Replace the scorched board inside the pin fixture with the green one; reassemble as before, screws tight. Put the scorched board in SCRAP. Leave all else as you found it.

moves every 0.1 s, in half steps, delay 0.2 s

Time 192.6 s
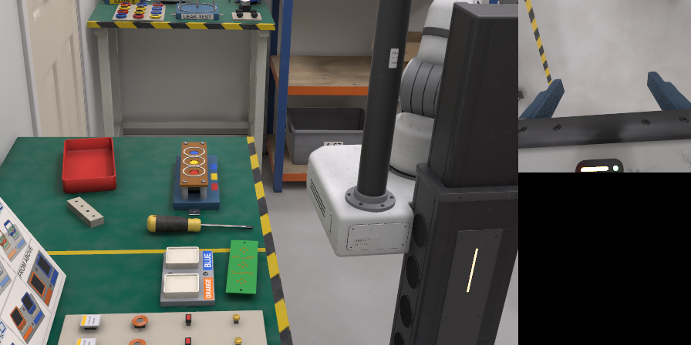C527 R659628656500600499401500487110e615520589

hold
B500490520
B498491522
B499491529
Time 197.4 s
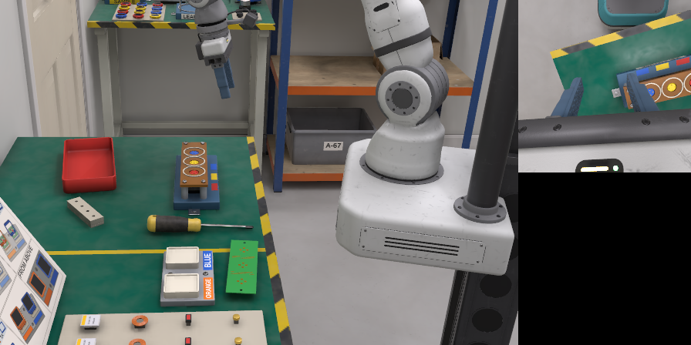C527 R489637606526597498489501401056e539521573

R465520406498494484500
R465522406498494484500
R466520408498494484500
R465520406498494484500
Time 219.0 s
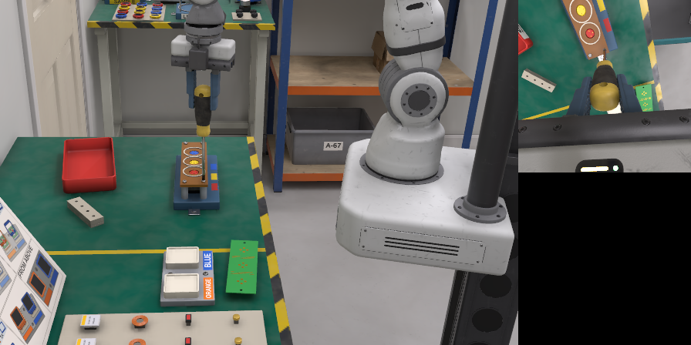C527 R480623551500600500600500492031e557512550

R503504500500380500500
R503504500500380500500
R501502502500388500500
R501496502500428500500
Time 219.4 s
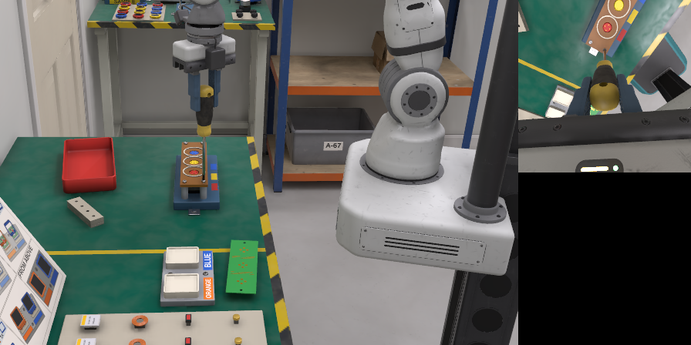C527 R480623551500600500571500570031e557512550

R500490500500480500500
R499488498500542500500
R499492498500590500500
R499498498500612500500
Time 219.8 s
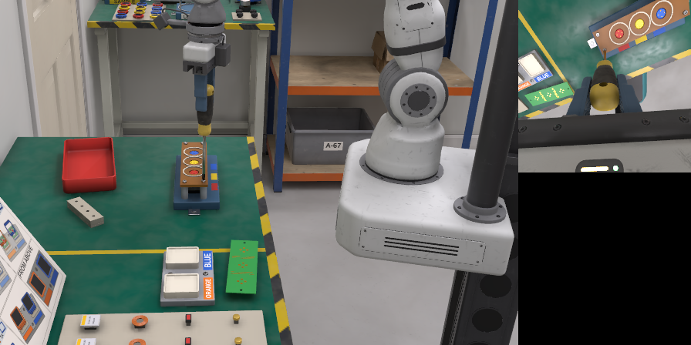C527 R480623551500600500528500596031e558512550

R499500498498616501500
R499500498498616501500
R497500500499616498500
R497500500499616498500
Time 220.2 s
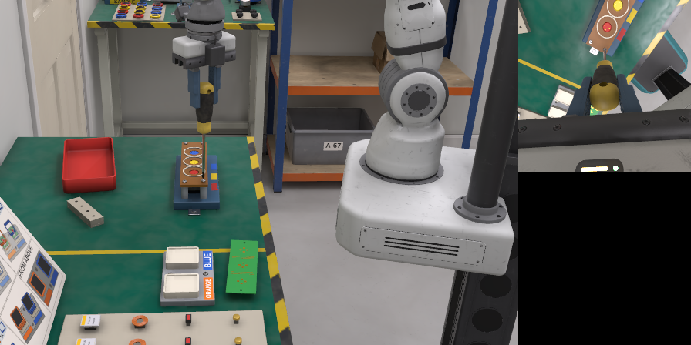C527 R480622551500600500586500552031e559511550

R498500501500616500500
R500498503500616500500
R498498501500616500500
R498500501498618501500
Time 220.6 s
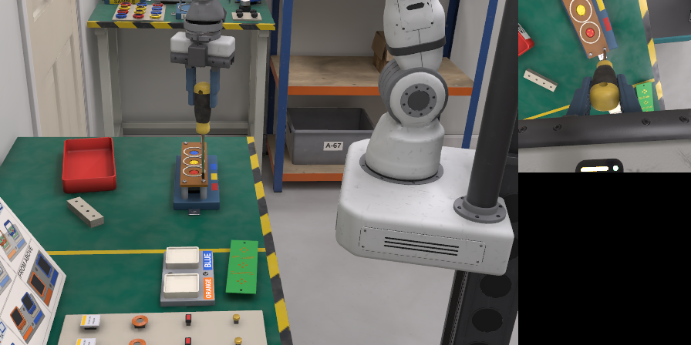C527 R480622551500600500595500469031e558512550

R498500501498618501500
R500500503499616498500
R500500503499616498500
R500500503500616500500
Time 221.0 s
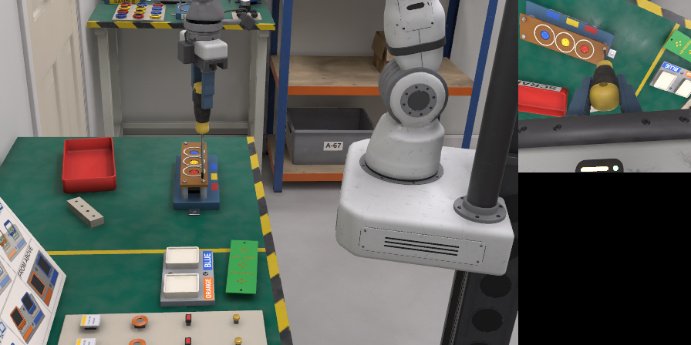C527 R479622551499600500538500408031e558512550

R502498503498618501500
R504498502498618501500
R503500500500616500500
R503500500500616500500
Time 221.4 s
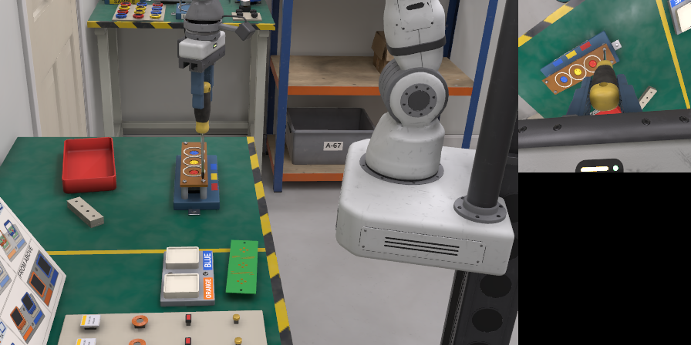C527 R479622552500600500455500411031e558512550

R503500500500616500500
R503502500498616501500
R503504500498610501500
R500508500500570500500
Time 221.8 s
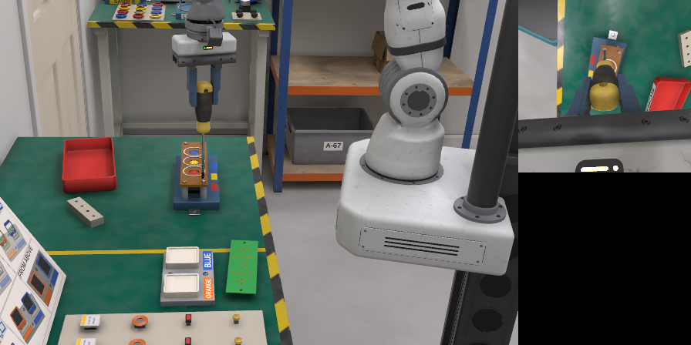C527 R480622552500600500403500475031e558512550

R500510500500526500500
R500508500
hold
hold
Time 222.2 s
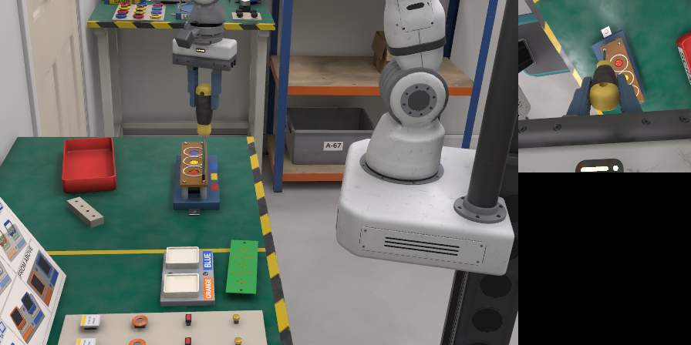C527 R480623552500600500404500527031e558512550

hold
R497504500500452500500
R496504501500404500500
R496504501500384500500
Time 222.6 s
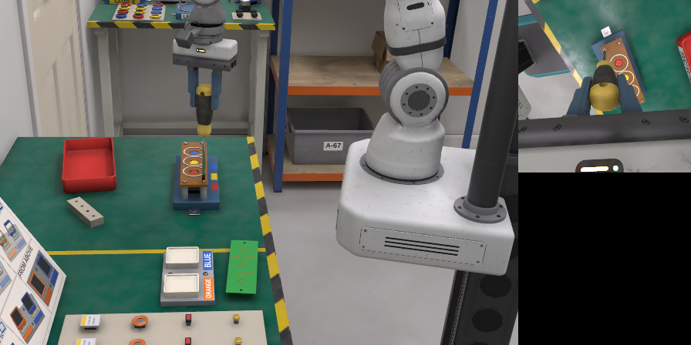C527 R480623552500600500404500528031e558512550

R497504500501382502500
R499504498501380502500
R496504498501380502500
R496504498500380500500
